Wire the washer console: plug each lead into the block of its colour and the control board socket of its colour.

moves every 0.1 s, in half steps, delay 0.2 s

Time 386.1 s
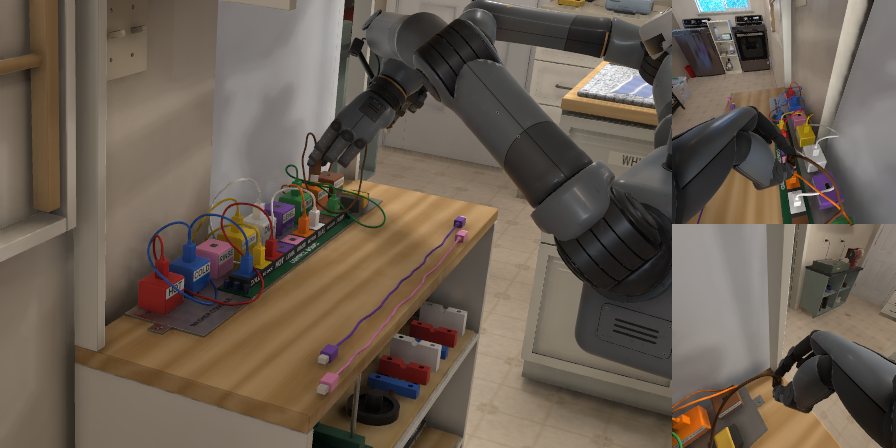C519 R535604709447582478483515597003t516533623i525559625m506545563r486543556e653564685 L506609640446582522521488597002t513468623i524444625m506455564r486458557e545553570

R504508499494502506500 L532568543511494504500
R503504499 L515556518
R501502498500500500500 L503532503
R501500498 L500510500
hold
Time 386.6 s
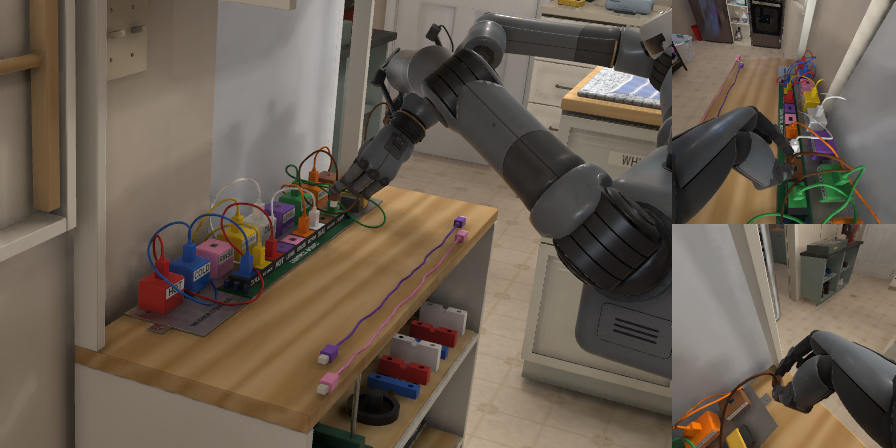C519 R536606709441577475485520597003t517533623i525559625m506545563r486543556e657565685 L514624651441577525515479597002t513468623i524444625m506455564r486458557e549563580

hold
L489510500504490499500
L480518502509480499500
L480518504509482499500
L484514503507488498500
L494510500
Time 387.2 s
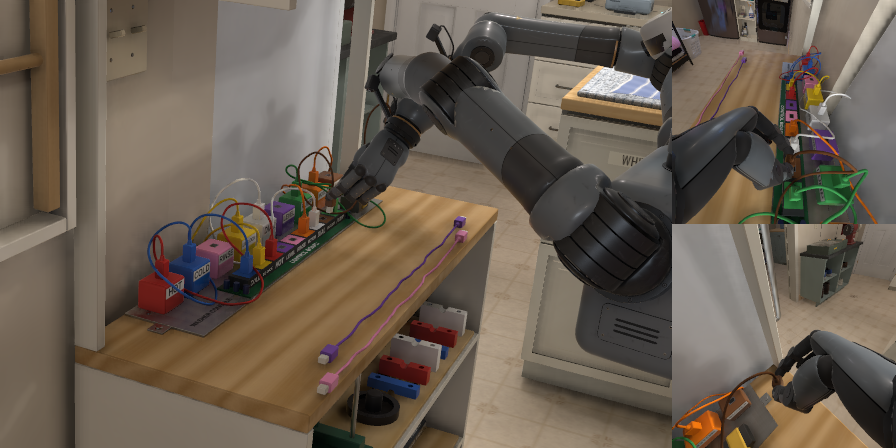C519 R536606709441577475485520597003t517533623i525559625m506545563r486543556e657565685 L512626651440577524508476597002t513468623i524444625m506455564r486458557e548566581

L498508499
L500508500500500500500
L500508500502498501500
L501506498505496498500
L501508496508496496500
